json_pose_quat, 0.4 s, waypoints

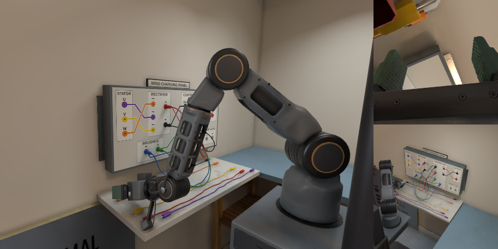R 507 284 63, 93 19 -33, -11 97 23, 93. Base. Camera -62 615 378, 69 -71 -15, -72 -70 3
{"arm": {"position": [0.507, 0.284, 0.063], "rotation": [0.566, 0.021, 0.814, 0.129], "gripper": 0.093}, "base": [0.000, 0.000, 0.000]}

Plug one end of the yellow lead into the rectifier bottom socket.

{"arm": {"position": [0.539, 0.280, 0.058], "rotation": [0.569, 0.022, 0.812, 0.129], "gripper": 0.094}}
